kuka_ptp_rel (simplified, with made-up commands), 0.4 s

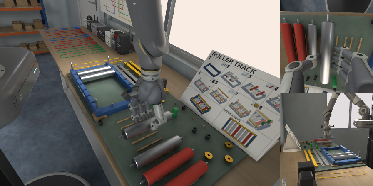R joints 22 38 31 124 -65 38 -66, 506 9 934, 5 -13 -99, -34 93 -13, 32, tips 0 -29 175, 30 26 178, 0 26 178, -30 26 178. Torso joints 870. Base. Camera 341 -391 1363, 24 78 -58, 97 -24 8

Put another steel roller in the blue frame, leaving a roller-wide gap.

PTP_REL {A1 -3.83, A2 -3.65, A3 5.77, A4 2.55, A5 4.79, A6 2.37, A7 3.82}
GRIP(16.6)
